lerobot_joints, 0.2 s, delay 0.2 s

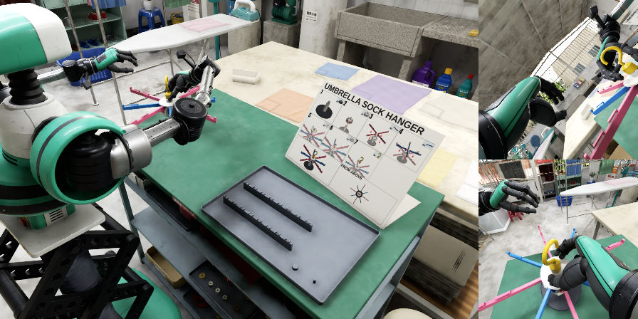R joints 89 2 -72 42 119 -69 -10, 559 140 1005, -55 39 -74, 57 82 0, 43, tips 15 18 124, 24 76 125, 7 76 125, -10 40 66, -21 39 59. L joints 152 109 -146 120 154 -4 -94, 542 334 1073, 83 -18 -52, -42 41 -81, 18, tips 15 -30 125, 24 -63 125, 6 -63 125, -10 -40 66, -21 -39 60. Torso joints 236. Base. Camera -176 -811 1578, 61 50 -61, 63 -77 0
{"right_j1.pos": 88.9, "right_j2.pos": 2.4, "right_j3.pos": -71.8, "right_j4.pos": 42.2, "right_j5.pos": 119.1, "right_j6.pos": -69.0, "right_j7.pos": -10.0, "right_grip.pos": 45, "right_thumb_x.pos": 15.0, "right_thumb_y.pos": 17.7, "right_thumb_z.pos": 124.2, "right_index_x.pos": 23.7, "right_index_y.pos": 75.7, "right_index_z.pos": 125.5, "right_middle_x.pos": 6.6, "right_middle_y.pos": 76.0, "right_middle_z.pos": 124.8, "right_ring_x.pos": -9.5, "right_ring_y.pos": 40.1, "right_ring_z.pos": 65.6, "right_little_x.pos": -21.4, "right_little_y.pos": 38.9, "right_little_z.pos": 59.3, "left_j1.pos": 152.1, "left_j2.pos": 109.0, "left_j3.pos": -146.2, "left_j4.pos": 120.2, "left_j5.pos": 153.8, "left_j6.pos": -4.3, "left_j7.pos": -94.0, "left_grip.pos": 19, "left_thumb_x.pos": 15.2, "left_thumb_y.pos": -30.4, "left_thumb_z.pos": 124.5, "left_index_x.pos": 24.0, "left_index_y.pos": -63.2, "left_index_z.pos": 125.2, "left_middle_x.pos": 5.9, "left_middle_y.pos": -63.3, "left_middle_z.pos": 125.5, "left_ring_x.pos": -9.8, "left_ring_y.pos": -40.1, "left_ring_z.pos": 65.8, "left_little_x.pos": -21.1, "left_little_y.pos": -38.8, "left_little_z.pos": 59.5, "t1.pos": 236.3, "forward.pos": 0.0, "left.pos": 0.0, "turn_left.pos": 0.0}

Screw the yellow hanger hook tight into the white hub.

{"right_j1.pos": 88.9, "right_j2.pos": 2.4, "right_j3.pos": -71.8, "right_j4.pos": 42.3, "right_j5.pos": 119.0, "right_j6.pos": -69.0, "right_j7.pos": -10.0, "right_grip.pos": 30, "right_thumb_x.pos": 15.1, "right_thumb_y.pos": 24.6, "right_thumb_z.pos": 124.2, "right_index_x.pos": 23.7, "right_index_y.pos": 67.0, "right_index_z.pos": 125.5, "right_middle_x.pos": 6.6, "right_middle_y.pos": 69.0, "right_middle_z.pos": 124.8, "right_ring_x.pos": -9.5, "right_ring_y.pos": 40.1, "right_ring_z.pos": 65.7, "right_little_x.pos": -21.3, "right_little_y.pos": 38.9, "right_little_z.pos": 59.4, "left_j1.pos": 152.1, "left_j2.pos": 109.1, "left_j3.pos": -146.2, "left_j4.pos": 120.2, "left_j5.pos": 153.8, "left_j6.pos": -4.3, "left_j7.pos": -94.0, "left_grip.pos": 18, "left_thumb_x.pos": 15.3, "left_thumb_y.pos": -30.3, "left_thumb_z.pos": 124.5, "left_index_x.pos": 24.0, "left_index_y.pos": -63.2, "left_index_z.pos": 125.2, "left_middle_x.pos": 5.9, "left_middle_y.pos": -63.3, "left_middle_z.pos": 125.4, "left_ring_x.pos": -9.9, "left_ring_y.pos": -40.0, "left_ring_z.pos": 65.8, "left_little_x.pos": -21.3, "left_little_y.pos": -39.3, "left_little_z.pos": 59.1, "t1.pos": 236.3, "forward.pos": 0.0, "left.pos": 0.1, "turn_left.pos": 0.0}
